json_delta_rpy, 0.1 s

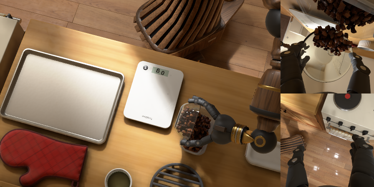R 693 -253 205, 15 41 -90, 94 -35 0, 126, tips 0 -75 145, 23 74 147, 0 74 147, -23 74 147. L 399 648 133, 56 -71 -42, 69 69 -24, 126, tips 0 72 144, 23 -66 147, 0 -73 146, -23 -60 147. Camera 683 844 1424, -14 -26 -96, -87 49 -1

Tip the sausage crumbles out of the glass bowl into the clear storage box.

{"left": {"position": {"x": -2.7, "y": 0.5, "z": 0.6}, "rotation": {"roll": -0.5, "pitch": -1.1, "yaw": 0.4}, "grip": 0.90}}
